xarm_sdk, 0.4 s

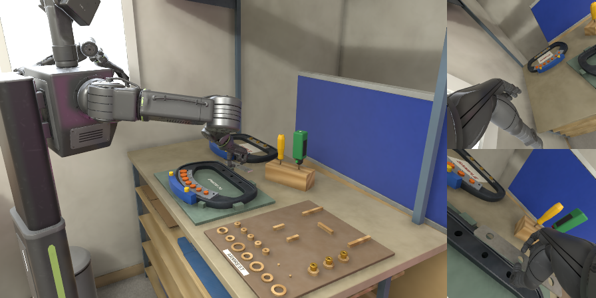R 581 -165 90, 7 -2 -100, 97 -23 7, 13, tips 15 21 91, 15 56 92, 5 38 53, -9 35 48, -18 35 43. L 384 401 367, 1 0 -100, -100 0 -1, 81, tips 13 10 103, 18 -89 104, 3 -90 105, -11 -90 102, -24 -88 86. Base. Camera -292 -1077 609, 62 71 -33, 75 -66 -2
right.set_servo_cartesian([581.3, -164.8, 90.1, 175.9, 0.3, 76.4])
right.set_gripper_position(137)
right.move_thumb(14.7, 21.1, 91.0)
right.move_index(14.9, 55.9, 91.8)
right.move_middle(5.1, 37.6, 53.4)
right.move_ring(-8.8, 35.2, 47.5)
right.move_little(-18.5, 35.3, 42.7)
left.set_servo_cartesian([383.5, 401.0, 367.5, -179.7, -0.1, -90.0])
left.set_gripper_position(850)
left.move_thumb(12.7, 10.4, 103.3)
left.move_index(17.7, -89.1, 104.2)
left.move_middle(3.3, -89.5, 105.2)
left.move_ring(-10.5, -90.1, 102.1)
left.move_little(-23.6, -87.9, 85.7)
base.move(0.0, 0.0, 0.0)

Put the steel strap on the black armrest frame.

right.set_servo_cartesian([591.5, -112.6, 67.6, 171.7, 0.3, 76.4])
right.set_gripper_position(0)
right.move_thumb(15.0, 29.4, 87.4)
right.move_index(16.3, 46.6, 87.7)
right.move_middle(5.2, 37.6, 53.4)
right.move_ring(-9.0, 35.4, 47.5)
right.move_little(-18.1, 35.3, 42.6)
left.set_servo_cartesian([383.3, 401.8, 366.9, -179.7, -0.1, -90.0])
base.move(-0.2, 0.1, 0.0)
